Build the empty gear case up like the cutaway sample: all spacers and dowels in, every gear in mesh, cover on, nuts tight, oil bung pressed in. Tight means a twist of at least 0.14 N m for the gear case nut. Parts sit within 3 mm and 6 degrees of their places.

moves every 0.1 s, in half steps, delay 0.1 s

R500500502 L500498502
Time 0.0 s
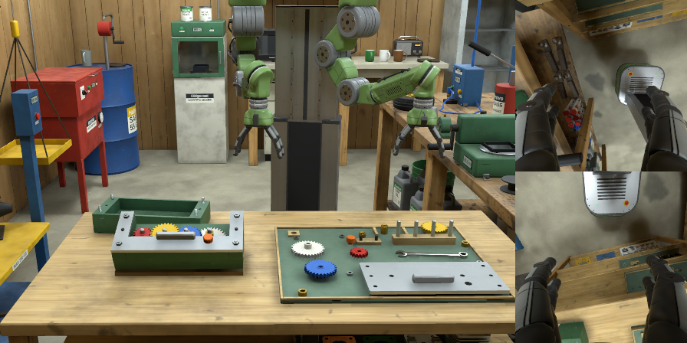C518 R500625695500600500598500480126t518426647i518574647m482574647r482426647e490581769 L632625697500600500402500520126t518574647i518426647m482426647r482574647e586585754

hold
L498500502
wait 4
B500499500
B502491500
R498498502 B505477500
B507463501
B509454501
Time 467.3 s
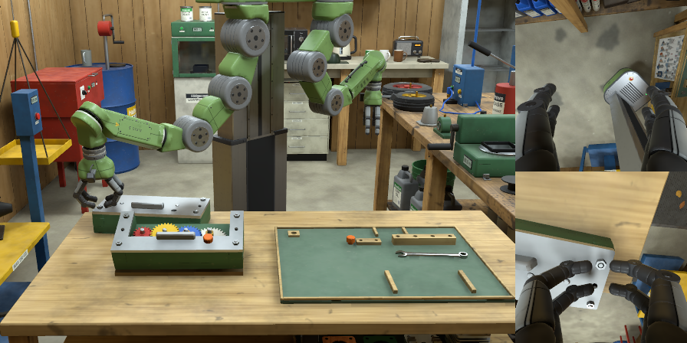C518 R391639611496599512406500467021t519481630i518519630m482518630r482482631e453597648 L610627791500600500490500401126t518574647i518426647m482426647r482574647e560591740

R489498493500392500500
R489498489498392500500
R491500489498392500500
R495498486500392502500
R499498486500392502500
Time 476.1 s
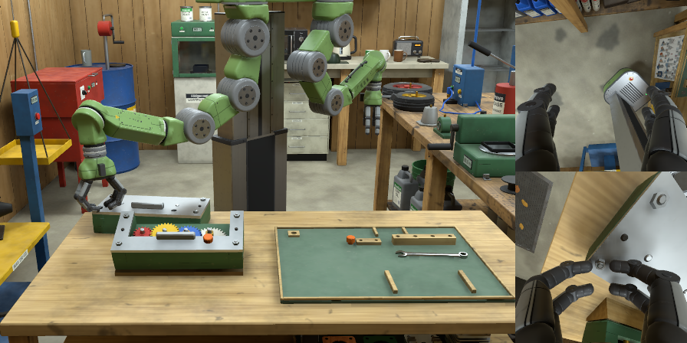C518 R395640603507599491577500564021t519482630i518519630m482518630r482481630e454592651 L610627791500600500490500401126t518574647i518426647m482426647r482574647e560591740

R507500515500390500500t500503500i500497500m500497500r500503500
R505500518500392500500t500505500i500495500m500495500r500505500
R503498516500400500500
R501498510500436500500t500503500i500495500m500495500r500505500
R500498504t500498500i500499500m500499500r500501500
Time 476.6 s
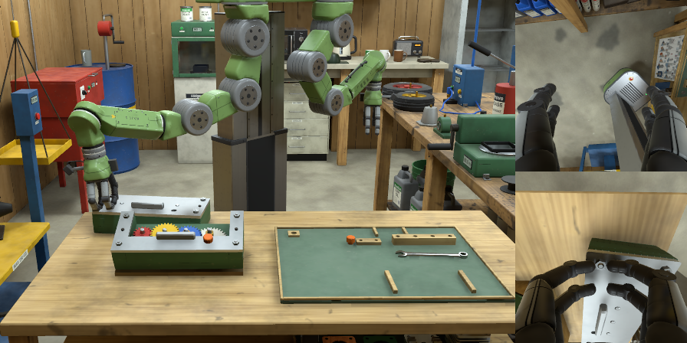C518 R397640607512599502487500599013t519486630i518515630m482514630r482485630e453585649 L610627791500600500490500401126t518574647i518426647m482426647r482574647e560591740

Rt500501499i500495498m500495498r500505498
R502498500500508500500t500505496i500490494m500491494r500509494
R502498494500548500500t500509495i500485491m500486492r500514492
R501498486500592500500t500507496i500487492m500491494r500510494
R499500484500612500500t500508497i500486493m500492497r500508497
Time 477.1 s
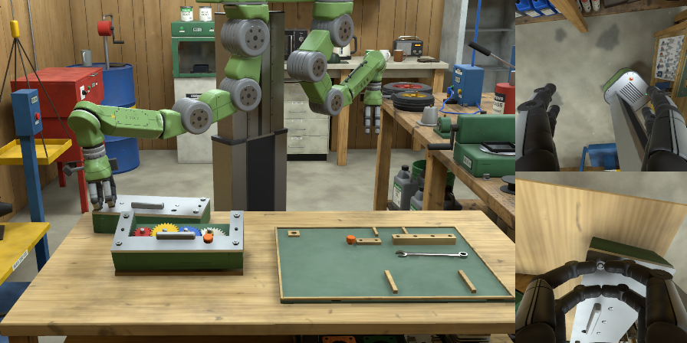C518 R397640606513599500502500600008t519488629i518512630m482506627r482494627e452587650 L610627791500600500490500401126t518574647i518426647m482426647r482574647e560591740

R495500484500614500500i500487493m500493497r500507497
R491500487500614500500t500506497i500489494m500495498r500505498
R489500489500614500500t500504498i500491495m500497499r500503499
R487500493500614500500t500503499i500493497m500499500r500501500
R486500495500614500500t500501500i500495498m500501501r500499501
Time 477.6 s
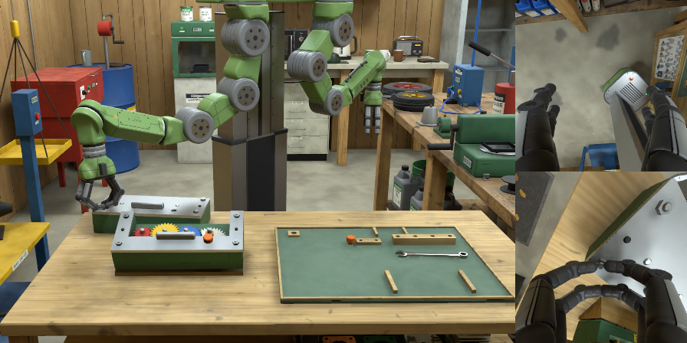C518 R395640602507599490584500554008t519488629i518512630m482506628r482494628e453592651 L610627791500600500490500401126t518574647i518426647m482426647r482574647e560591740

R484500499500614500500i500496498m500502501r500498501
R484500503500616500500i500497499m500502501r500498501
R487502507500616500500t499500500i500498499m500502501r500498501
R487500509500614500500r500498501
R489500513500614500500m500502501
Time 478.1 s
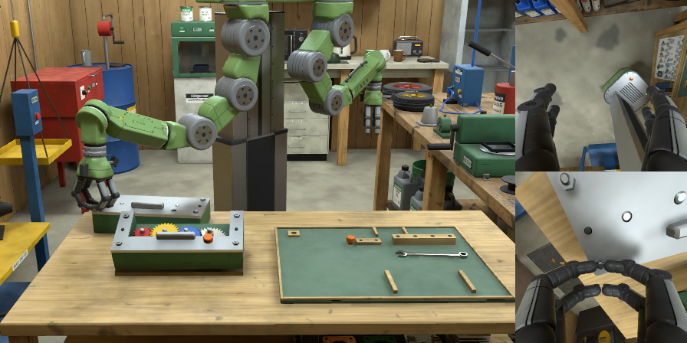C518 R390639602494599489587500450008t518488630i518512630m482508629r482491629e455597651 L610627791500600500490500401126t518574647i518426647m482426647r482574647e560591740

R491500515500614500500
R495500516500614500500t501501500
R499500518500616502500i500497499m500499500r500501500
R503500518500614500500t500502499i500496498m500498499r500502499
R505500518500606500500i500497499r500501499
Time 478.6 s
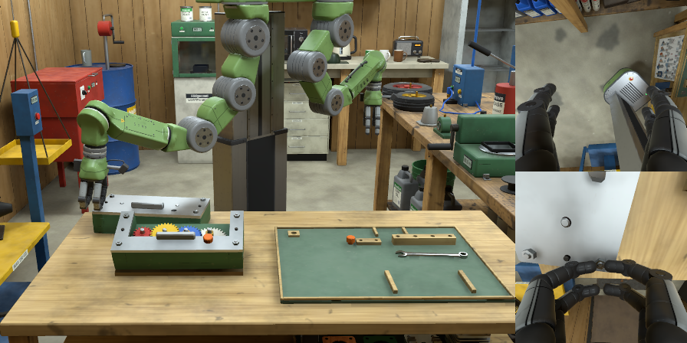C518 R388639606487599500496500400009t518487630i518512630m482510630r482490630e455599650 L610627791500600500490500401126t518574647i518426647m482426647r482574647e560591740

R505500512500566500500t500501500i500499500m500501500
R502500504500522500500t500499500i500501500r500498501
Rt500498500m500503501r500497501
R502500502500500500500t500497500i500502500m500503501r500496501
Rt500497500i500503500m500504500r500496500
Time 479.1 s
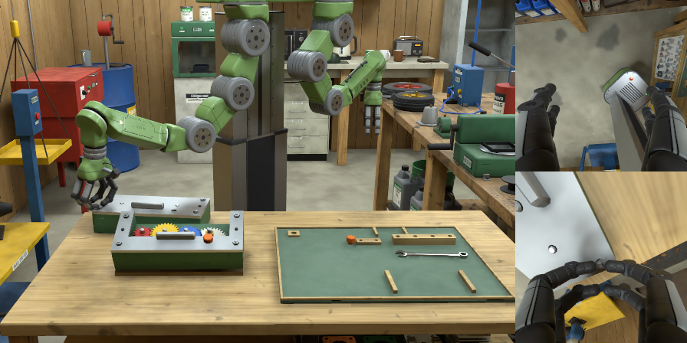C518 R388640609490599506448500415010t518487630i518513630m482510630r482490630e454598649 L610627791500600500490500401126t518574647i518426647m482426647r482574647e560591740

Rt500496500i500506500m500507500r500494500
Ri500505500r500494500
Rr500496501
Rt500499501
hold
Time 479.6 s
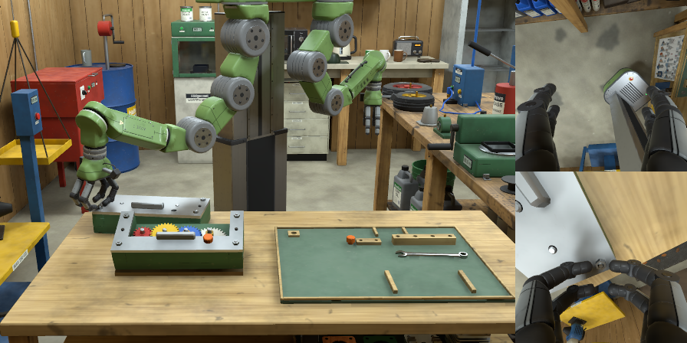C518 R388640609490599506448500415022t518481631i518519630m482518630r482482630e454598649 L610627791500600500490500401126t518574647i518426647m482426647r482574647e560591740

Rr500499500
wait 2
R500498498500478500500
R498500496500460500500t500503499i500497500m500498500r500503500
R498500498500470500500t500506500i500495500m500496501r500505500
R500498500m500496501
Ri500495500m500495500r500505500
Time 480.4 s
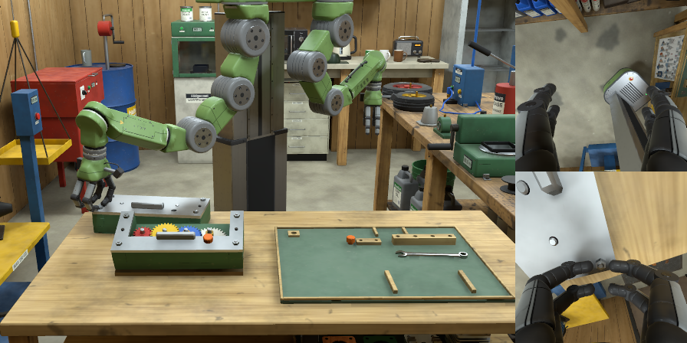C518 R388640608489599504466500406015t518485631i518516631m482516631r482485630e455598649 L610627791500600500490500401126t518574647i518426647m482426647r482574647e560591740

Rt500503500i500495500m500495500r500505500
Rt500498500i500495500m500495500r500505500
Ri500500499m500495500r500505500
Ri500501500m500495500r500505500
Rm500495500r500505500
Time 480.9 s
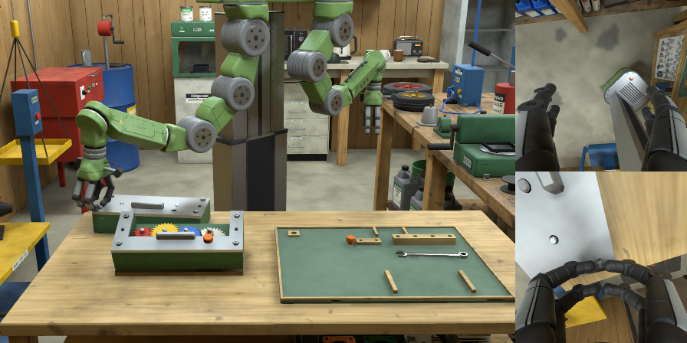C518 R388640608489599504465500406011t518485631i518512631m482509631r482492631e455598649 L610627791500600500490500401126t518574647i518426647m482426647r482574647e560591740

Rt500509495i500488493m500490493r500510493
Rt500517490i500476485m500480484r500520484
Rt500518488i500473480m500476478r500524479
R502498502500504500500i500473479m500476480
R502500506500524500500t501519487i500471477m500475479r500524480
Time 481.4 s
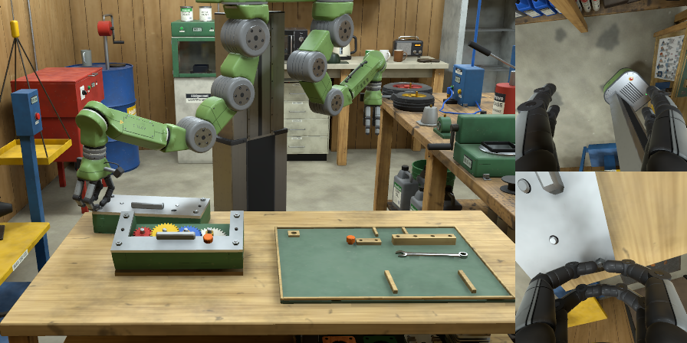C518 R388640608489599504465500406008t518488630i518511630m482505629r482495629e454598649 L610627791500600500490500401126t518574647i518426647m482426647r482574647e560591740

R505500508500546502500i500470477m500474479r500525480
R507500509500554502500t500520486i500470476m500474478r500525479
R509500507500556500500
R509502507500558500500i500469474r500526478
R509502507500556500500
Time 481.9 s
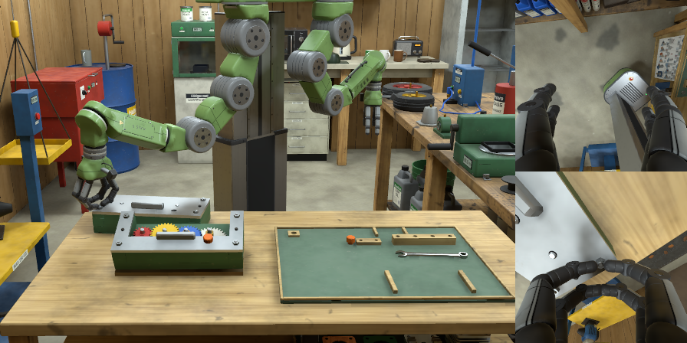C518 R389639610491599508432500427007t518488630i518512631m482505629r482495629e454598648 L610627791500600500490500401126t518574647i518426647m482426647r482574647e560591740

R506502506500550500500
R506502506502542500500
R506502504502540500500
R506502504500540500500
R506502504500538500500
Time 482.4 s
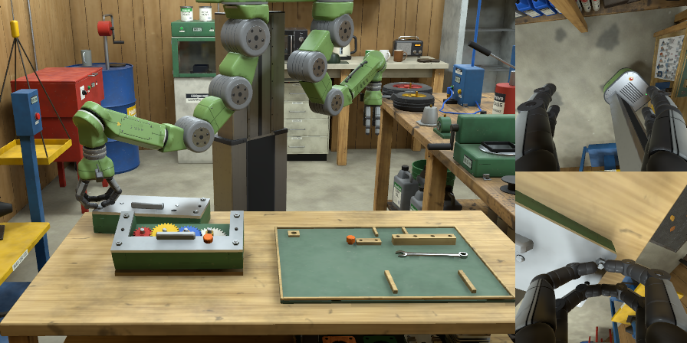C518 R391639611496599512405500467008t517488630i518512631m482505629r482495629e453598648 L610627791500600500490500401126t518574647i518426647m482426647r482574647e560591740

R506502504500538500500
R508502503500540500500
R508502501500538500500
R506502502500524500500
Rt502516489i500474481m500479484r500521485
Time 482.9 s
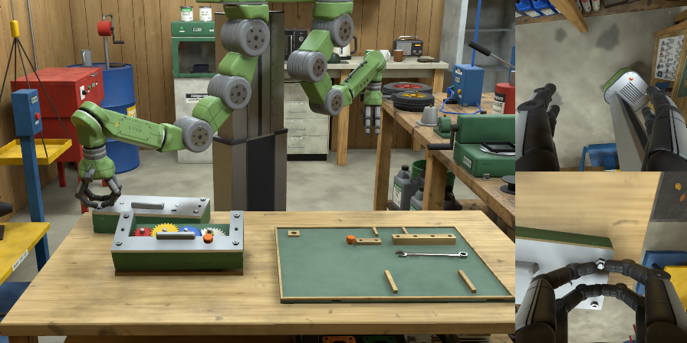C518 R392639611500599512400500499008t517488630i518512631m482505629r482495629e452598647 L610627791500600500490500401126t518574647i518426647m482426647r482574647e560591740

R502502502t501506497i500490495m500492496r500508496
Rt500499500i500500501m500499500r500501500
Ri500501500m500501500r500499500
Rt500498499i500502500m500501499r500498499
Rt500497500i500503500m500502499r500498499
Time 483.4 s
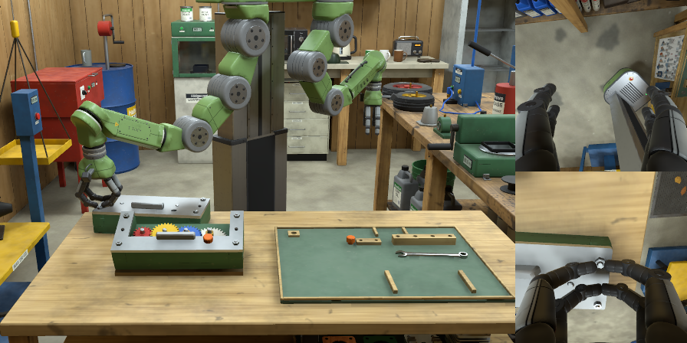C518 R392639611500599512400500503009t517487631i518512631m482507630r482493630e452598647 L610627791500600500490500401126t518574647i518426647m482426647r482574647e560591740

Rt500494500i500506500m500507500r500493500
Rt500494500i500508500m500510501r500490501
Rt501497500i500505500m500509501r500491501
Rt501500500
Ri500499499
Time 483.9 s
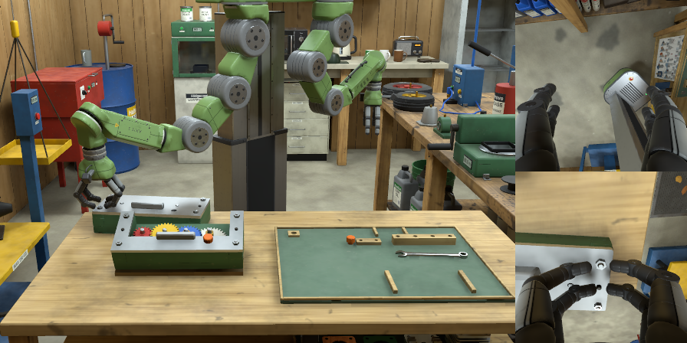C518 R392640611500599512400500502023t518481630i518520631m482516630r482484630e452598647 L610627791500600500490500401126t518574647i518426647m482426647r482574647e560591740

hold
hold
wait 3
R514476497500496500500
R529456492500490500500t500497500i500502500m500503500r500497500
R555456486500478500500t500495500i500505500m500505500r500494500
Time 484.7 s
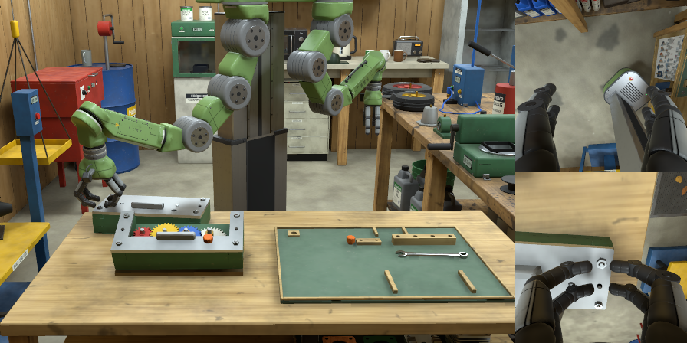C518 R394636610500599512400500500022t518481631i518519630m482518631r482482630e454596647 L610627791500600500490500401126t518574647i518426647m482426647r482574647e560591740

R576466478498470500500m500505500
R586472473498468498500i500503500
R588476471500466498500
R588478471500466498500
R590478469498466498500
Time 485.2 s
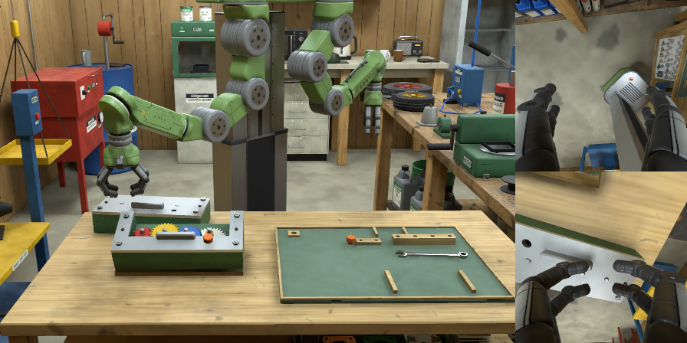C518 R415628603496599510404499472031t518477631i518524631m482523631r482476630e468590651 L610627791500600500490500401126t518574647i518426647m482426647r482574647e560591740

R590478469498466496500
R592478469500466496500
R594478466500466498500
R598480466498466498500
R598484466498466496500
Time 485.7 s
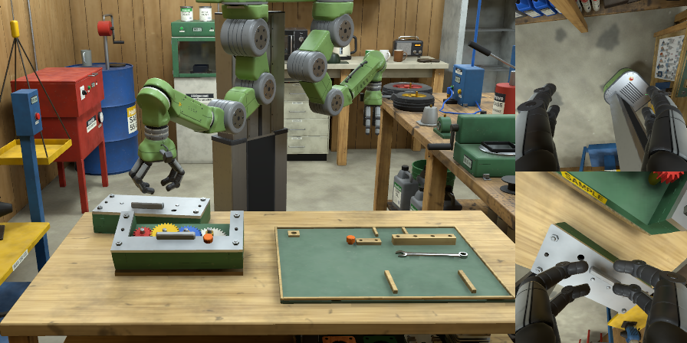C518 R440622594494600507418499443031t518477631i518524631m482523631r482476630e479585653 L610627791500600500490500401126t518574647i518426647m482426647r482574647e560591740

R598490466500466496500
R600494466500466496500
R600498468498468496500
R602500470498468496500
R602500476498468496500
